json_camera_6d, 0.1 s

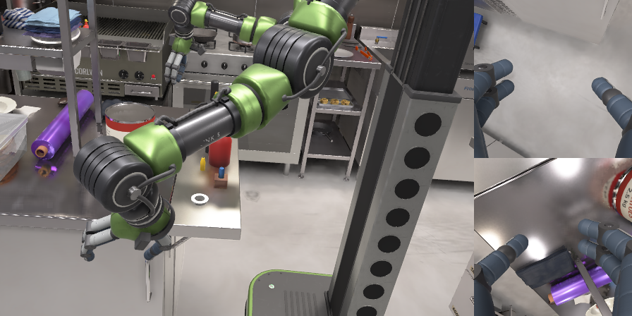R -210 -270 1474, -26 92 29, -23 24 -94, 51, tips 0 -35 145, 12 34 146, -12 34 146. L -192 154 722, -46 54 70, 88 19 43, 81, tips 0 50 146, 12 -48 147, -12 -48 147. Base. Camera 652, 9 -87 -48
{"right": {"position": [-0.210, -0.270, 1.474], "rotation": [0.937, 0.315, -0.148, -0.229, 0.235, -0.945], "gripper": 0.051, "thumb": [0.000, -0.035, 0.145], "index": [0.012, 0.034, 0.146], "middle": [-0.012, 0.034, 0.146]}, "left": {"position": [-0.192, 0.154, 0.722], "rotation": [-0.104, -0.819, 0.565, 0.881, 0.188, 0.434], "gripper": 0.081, "thumb": [0.000, 0.050, 0.146], "index": [0.012, -0.048, 0.147], "middle": [-0.012, -0.048, 0.147]}, "base": [0.000, 0.000, 0.000]}

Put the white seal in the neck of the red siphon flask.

{"right": {"position": [-0.199, -0.242, 1.425], "rotation": [0.973, 0.226, 0.046, -0.017, 0.270, -0.963], "gripper": 0.051, "thumb": [0.000, -0.035, 0.145], "index": [0.012, 0.034, 0.147], "middle": [-0.012, 0.034, 0.147]}, "left": {"position": [-0.181, 0.159, 0.760], "rotation": [-0.114, -0.871, 0.478, 0.845, 0.168, 0.507], "gripper": 0.082, "thumb": [0.000, 0.050, 0.146], "index": [0.012, -0.049, 0.147], "middle": [-0.012, -0.049, 0.147]}, "base": [0.000, 0.000, 0.000]}
